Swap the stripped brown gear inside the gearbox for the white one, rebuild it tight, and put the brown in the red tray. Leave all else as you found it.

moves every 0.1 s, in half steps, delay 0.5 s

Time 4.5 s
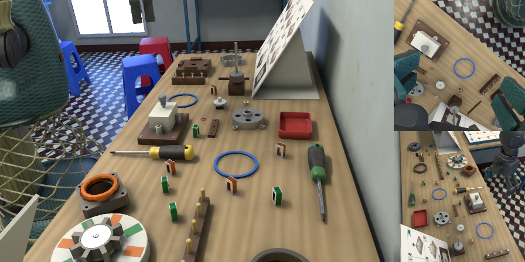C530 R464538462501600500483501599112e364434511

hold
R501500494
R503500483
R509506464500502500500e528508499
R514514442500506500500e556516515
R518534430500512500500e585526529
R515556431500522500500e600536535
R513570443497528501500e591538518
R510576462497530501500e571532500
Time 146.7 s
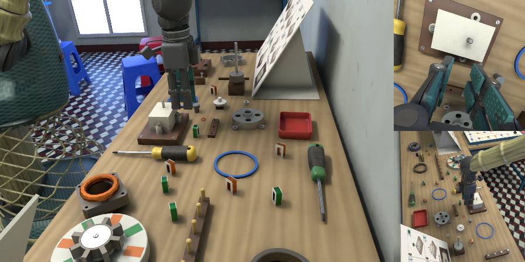C530 R486584434501600500519500598017e416460505

hold
hold
R499498502500500500489
hold
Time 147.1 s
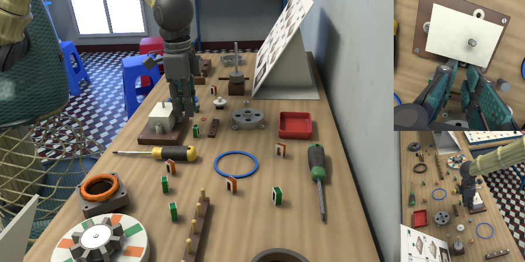C530 R486590435501600500519500598017e418462505

hold
hold
hold
R500496500
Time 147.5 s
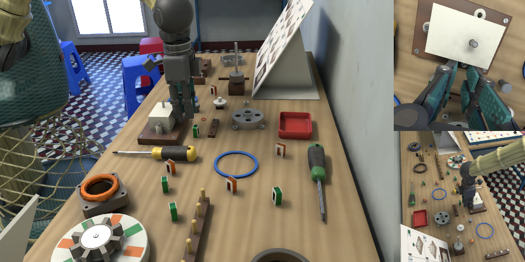C530 R486590434501600500519500598013e418462504

R500492500
hold
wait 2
R499486502
R499470502
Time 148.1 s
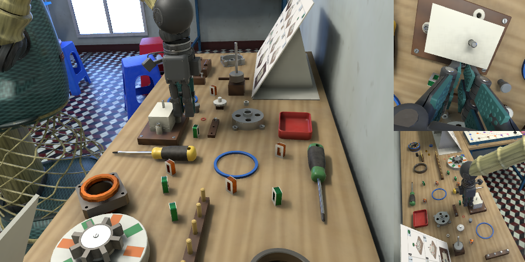C530 R486589435501600500519499598008e418462504

R500452500
R505444498
R522456489e500500504
R540476477e521516491
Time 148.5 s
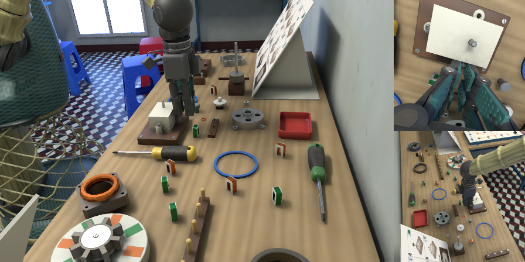C530 R486589434501600500519500598008e418461505

R564496462e539534471
R578508454e551546457
R573530458
R556550469
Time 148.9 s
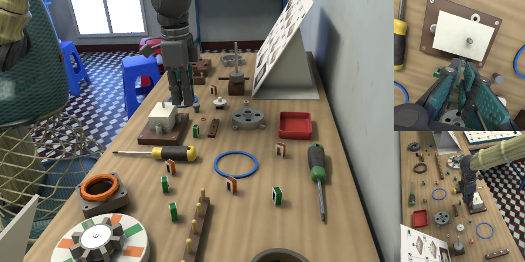C530 R486579434501600500519500598008e415459506

R530564482
R513562493
R502548501
R499528502
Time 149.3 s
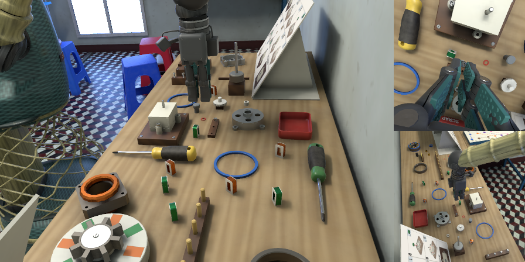C530 R500578426500600500519500598008e425468499

R497512501
hold
hold
hold
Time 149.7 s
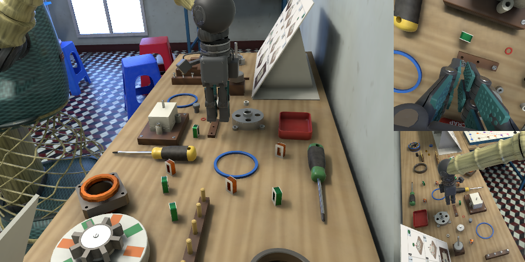C530 R507591423500600500519499598008e431475494

R502504501
R502508501e507508504
R500512500
R500512500
